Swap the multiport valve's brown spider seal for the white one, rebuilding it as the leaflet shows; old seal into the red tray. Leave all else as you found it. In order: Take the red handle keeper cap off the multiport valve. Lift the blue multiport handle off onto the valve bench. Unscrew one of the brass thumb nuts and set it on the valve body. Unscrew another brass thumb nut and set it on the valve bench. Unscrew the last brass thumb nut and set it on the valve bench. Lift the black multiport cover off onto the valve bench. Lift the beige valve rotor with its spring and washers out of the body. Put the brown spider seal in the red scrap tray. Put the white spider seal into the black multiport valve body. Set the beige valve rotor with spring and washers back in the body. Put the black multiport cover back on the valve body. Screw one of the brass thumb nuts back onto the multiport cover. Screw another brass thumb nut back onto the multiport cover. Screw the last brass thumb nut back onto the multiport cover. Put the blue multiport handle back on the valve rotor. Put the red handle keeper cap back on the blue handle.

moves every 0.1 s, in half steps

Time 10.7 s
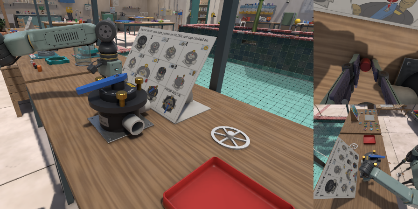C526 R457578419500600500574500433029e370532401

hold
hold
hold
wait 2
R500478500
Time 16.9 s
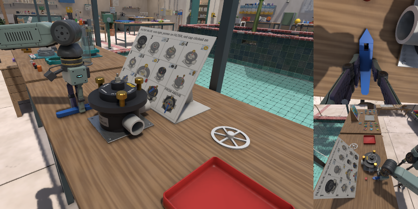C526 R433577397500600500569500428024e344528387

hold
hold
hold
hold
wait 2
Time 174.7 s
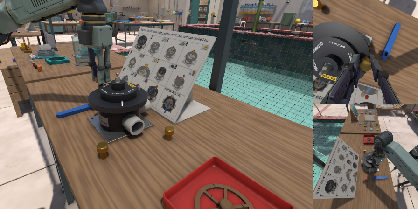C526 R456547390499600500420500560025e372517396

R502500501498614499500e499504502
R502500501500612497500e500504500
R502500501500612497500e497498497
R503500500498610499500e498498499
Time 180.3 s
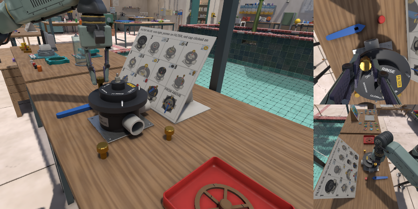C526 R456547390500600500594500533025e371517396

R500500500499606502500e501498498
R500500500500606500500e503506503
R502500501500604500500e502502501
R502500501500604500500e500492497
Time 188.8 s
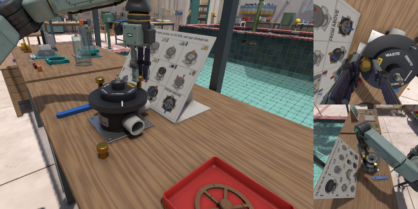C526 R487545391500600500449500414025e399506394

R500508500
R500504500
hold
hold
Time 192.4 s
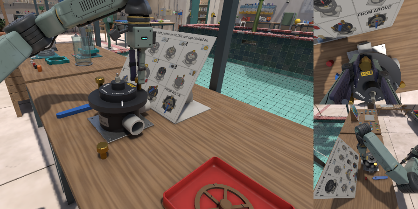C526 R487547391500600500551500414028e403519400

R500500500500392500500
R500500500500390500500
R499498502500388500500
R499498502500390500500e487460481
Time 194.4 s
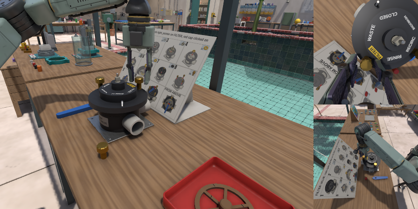C526 R487546391500600500400500500037e400509395

R500500500500388500500e498498499
R500500500500390500500e503506503
R500500500500392500500
R500500500500398500483e494478488
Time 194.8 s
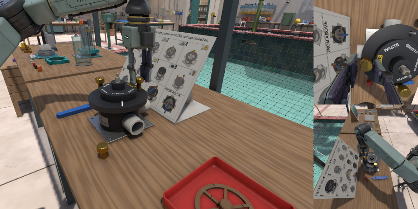C526 R487547392500600500432500427037e399508395

R498500499500434500500
R500500500500480500500
R500500500500540500500
R502500501500588500500
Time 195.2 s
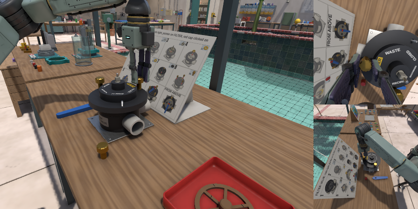C526 R487546391500600500430500428025e399507394

R502500501500608500500
R502500501500612500493
R502500501500610500504
R502500501500612500500e517540517
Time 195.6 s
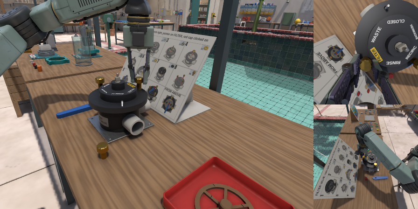C526 R487547391500600500400500503025e401514398

R502500501500612500500e510524510
R502500501498614499500e505508504
R502500501500612500500e501498498
R502500501500610500500e501498498
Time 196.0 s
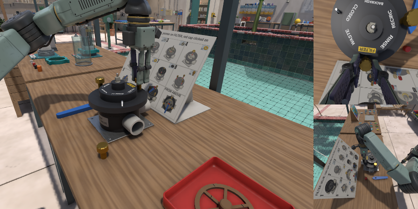C526 R486547391500600500436500577025e402517399

R502500501500612500500e502504501
R502500501500610500500e500500500
R502500501498612499500e500500500
R502500501498610499500e498496499
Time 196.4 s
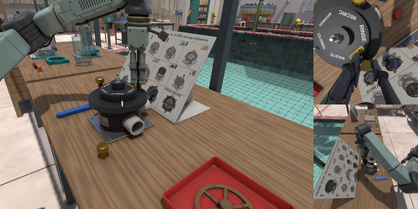C526 R486547391500600500504500600025e403517399

R503500500498612499500
R503500500498610499500e500500500
R503500500498612499500
R500500500500612500500e498496499
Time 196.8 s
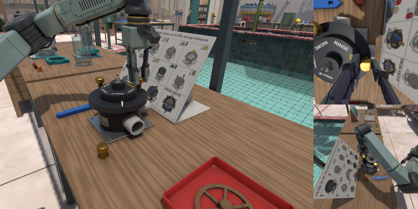C526 R487547391500600500584500555025e403518399

R500500500500610500500e498496499
R500500500500608500500e500492497
R500500500500612500500e500500500
R500500500500610500500e500500500
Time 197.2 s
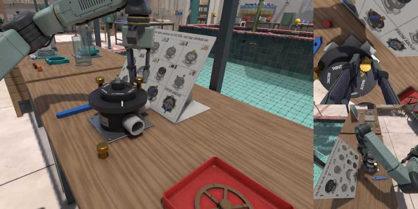C526 R487547391500600500597500475025e402517399

R500500500500612500500e500500500
R500500500500612500500e501496498
R500500500500610500500e501498498
R500500500500604500500
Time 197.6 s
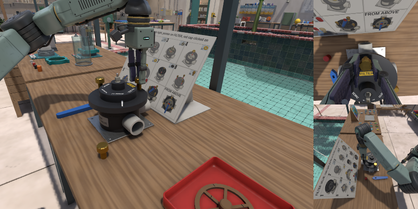C526 R487547391500600500547500412025e402517399

R500500500500566500500
R500500500500522500500
hold
hold
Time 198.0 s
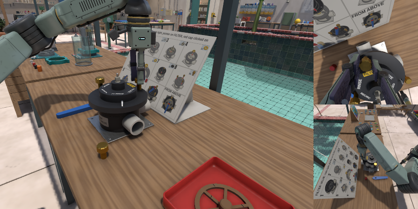C526 R487547391500600500529500404025e403519400

R500500500500454500511
R500500500500408500500
R500500500500390500500e486462486
R500500500500388500500
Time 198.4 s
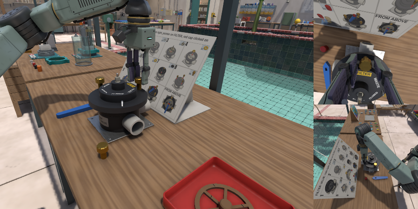C526 R487547391500600500581500442036e401514398

R500498500500388500500
R500500500500390500500
R499500502500390500500e495488493
R499500502500390500500e500506503
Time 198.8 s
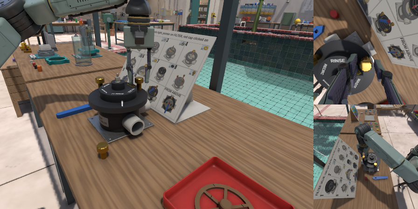C526 R487547391500600500598500521036e399508395

R502500501500388500500e502502501
R501500498500388500500e500500500
R500500500500390500500e498498499
R500500500500388500500e500506503
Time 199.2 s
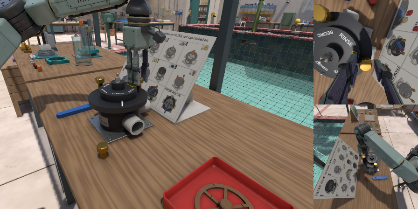C526 R487547392500600500549500587036e400509395

R500500500500390500500e498498499
R500500500500390500500e499502502
R499500502502390501500e498496499
R500500500502388501500e500500500
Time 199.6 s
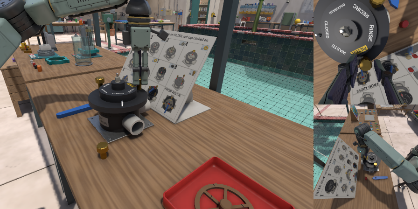C526 R487547392500600500468500595036e400508395

R500500500500392500500e500500500
R500500500500392500500e499504502
R500500500500388500500e498498499
R500500500500390500500e500500500
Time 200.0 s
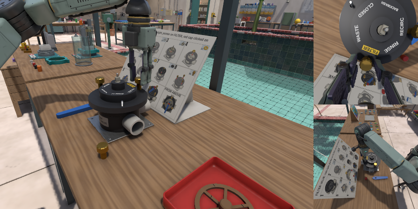C526 R487547391500600500414500551036e399509395

R500500500500388500500e500504503
R500500500500388500500e500500500
R500500500502390501500e501498498
R500500500502388501500e500496497
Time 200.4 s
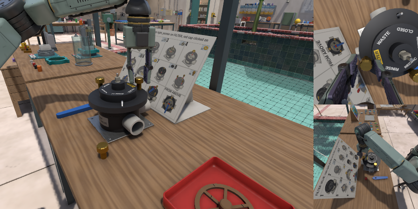C526 R487547391500600500409500459036e399509395

R500500500500390500500e497490495
R500500500500398500483e498496499
R500498500500436500500
R501500498500484500500
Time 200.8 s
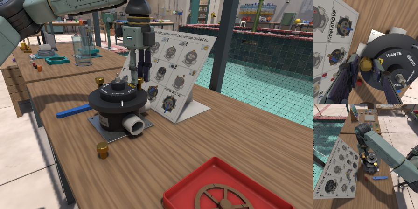C526 R487547392500600500447500415030e399507395

R500500500500540500500
R500500500498586499500e509536518
R502500501498608499500
R502500501500612500493
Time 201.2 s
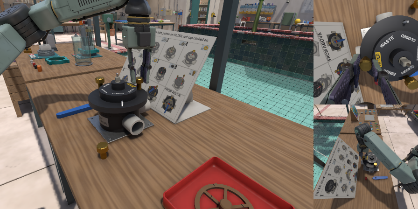C526 R487547391500600500412500453025e401513397

R502500501500612500504
R502500501500614500500e506520508
R502500501498610499500e503508503
R502500501498610499500e500498500
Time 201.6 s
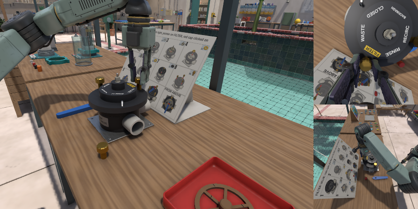C526 R487547391500600499410500544025e403517399

R502500501500610500500e500500500
R502500501501612498500e503506503
R502500501500614497500e500500500
R502500501498612499500e498498499
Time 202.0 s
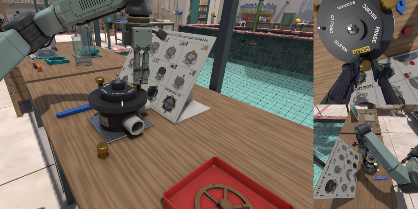C526 R486547391500600500474500596025e403518399

R502500501498610499500e498496499
R502500501498610499500e500500500
R502500501498610499500e498496499
R502500501498610499500
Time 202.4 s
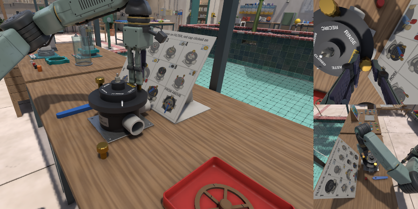C526 R487547391500600500554500584025e402517399

R502500501498610499500e500500500
R500500500498610499500e500500500
R500500500500612500500e497492497
R500500500500612500500
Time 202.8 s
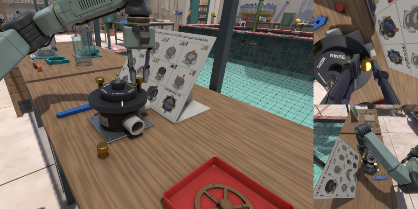C526 R487547391500600500599500517025e402517399

R500500500500614500500e500500500
R500500500500610500500e498496499
R500500500500610500500e498496499
R500500500500612500500e500500500
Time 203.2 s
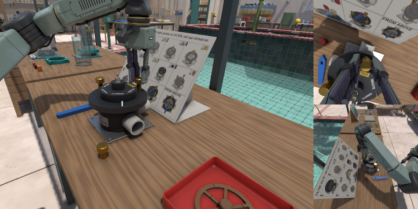C526 R487547391500600500578500438025e402517399

R500500500500612500500
R500500500500602500500
R500500500500566500500
hold
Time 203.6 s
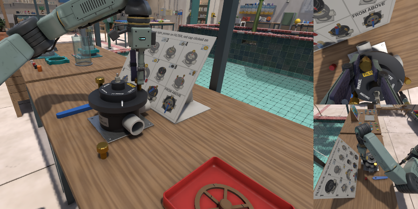C526 R487547391500600500530500404025e404521400

hold
hold
R500500500500456500512
R500500500500412500500e488470490
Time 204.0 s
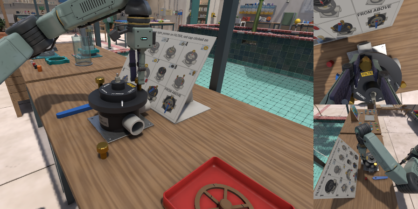C526 R487547391500600500550500413026e404520400

R500500500500396500500
R500498500500394500500
R500500500500396500500
R502500501500394500500
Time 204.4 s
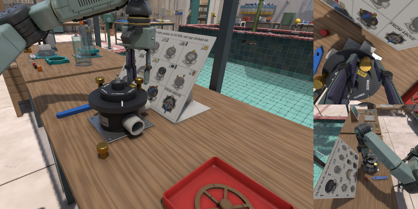C526 R487547391500600500594500465037e401513397

R500500500500396500500
R500500500500398500500e494484492
R500500500500396500500
R500500500500396500500e500500500
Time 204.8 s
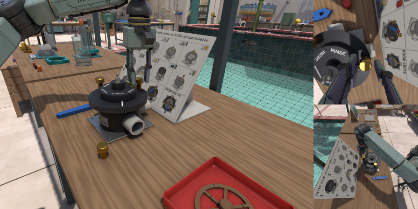C526 R487547391499600500586500551037e400508395

R499498502500396500500e499502502
R500500500500396500500e500506503
R500500500502396501500e498498499
R500500500500396500500e502502501
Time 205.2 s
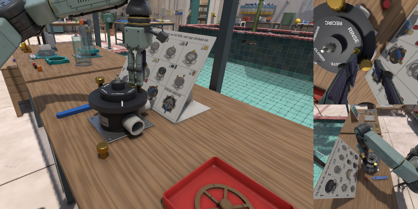C526 R487547391500600500524500597037e400508395

R500500500500394500500e499502502
R500502500500396500500e500506503
R500500500502394501500e500500500
R500500500502394501500e500502500
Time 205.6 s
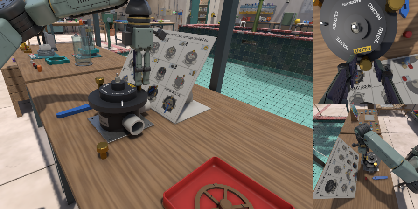C526 R487547391500600500448500585037e400509395

R500500500500396500500e498498499
R500500500500402500479e500504503
R500500500500438500500
R500500500500482500500
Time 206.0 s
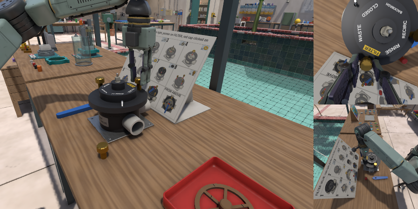C526 R487547392500600500410500543027e400509396

R500500500500538500500
R501500498500584500500
R501500498500604500500
R501500498498606499500
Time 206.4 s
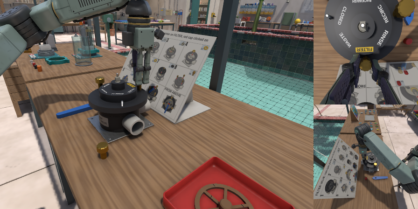C526 R487547392500600500450500587025e401514398

R500500500498604499500
R500500500498606499500e505510504
R500500500498604499500
R500500500498604499500e498498499
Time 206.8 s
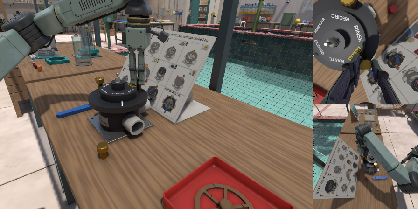C526 R487547391500600500527500596025e403518399

R500500500499604502500
R500500500499604502500e500500500
R500500500499606502500e498498499
R500500500500604500500e502502501
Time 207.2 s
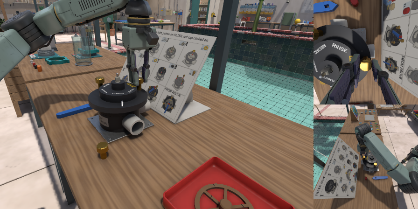C526 R487547391500600500587500549025e402517399

R500500500499604502500e500498500
R499500502499606502500
R500500503500606500500e498496499
R500500503500606500500
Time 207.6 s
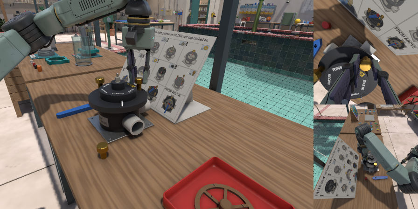C526 R487547391500600500596500472025e402518399

R502500501500604500500e500496497
R502500501500598500500e498492496
R500500500500564500500
R502500501500526500500
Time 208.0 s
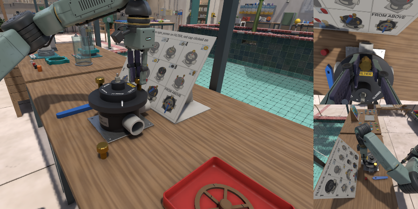C526 R487547391500600500567500426025e402518399

hold
hold
R500500500501500498512
hold
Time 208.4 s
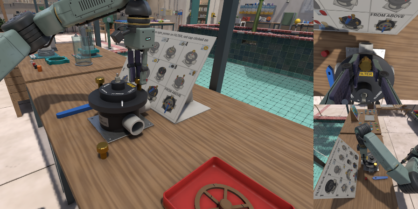C526 R487547391500600500566500425029e402518399

hold
hold
R500496500
R500478500499496502500
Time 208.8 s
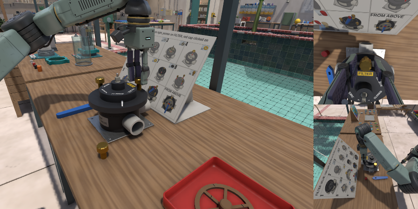C526 R487546391500600500566500425037e402518399

R503462497500488500500
R505464481500470500500
R509476461500452500500
R512492438500436500500
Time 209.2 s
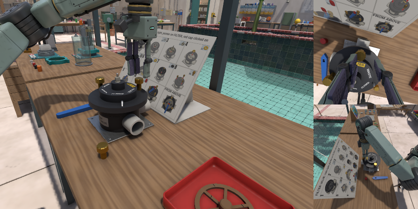C526 R488540385500600500584500446037e404512396

R510504421500420500500e503456477
R502514412500412500500e494450472
R493520407500406500500e494464479
R481526410500404500500e495484491
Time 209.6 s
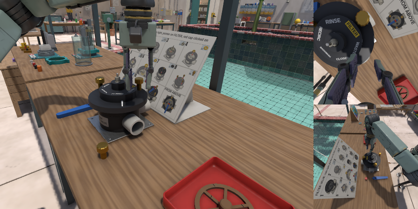C526 R488542368500600501600500501037e404503391

R473532413498406499500e493502502
R462536417497404500500e496524515
R452538425497406500500e493528518
R448542434498408499500e492532519
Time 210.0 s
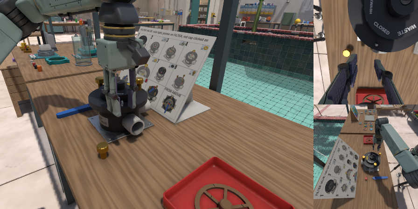C526 R479551349500600500569500573037e403505393

R449544446500416500500e498544524
R454544458499426502500e503548525
R464542471497438500500e491526514
R475536483497450500500e489512507
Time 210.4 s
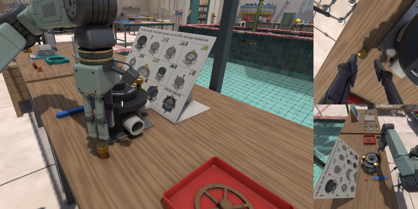C526 R470561340500600500523500597037e401513397

R485530490499462502500e500520510
R494522495500478500500e506522508
R498510499500492500500
hold
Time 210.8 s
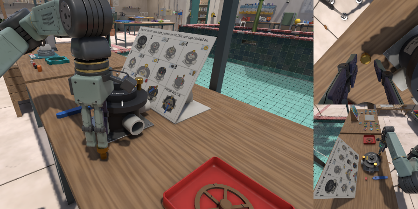C526 R469564339500600500509500600037e401516398

R500498500
hold
R500512500
R499530502
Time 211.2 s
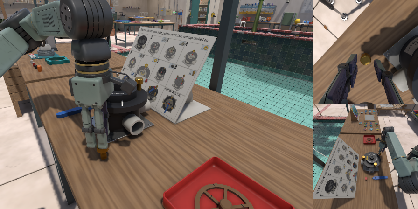C526 R469566339500600500509500600037e402516399

R499536502
R498530499500502500483
R498518499
R500508500500498500500
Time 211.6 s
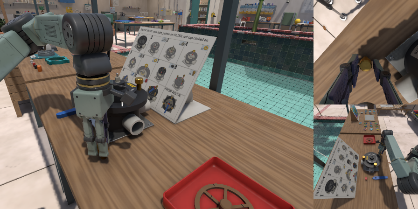C526 R468572339500600500510500600028e402519400

hold
hold
R502478501500486500500
R503456503500466500493e495476491
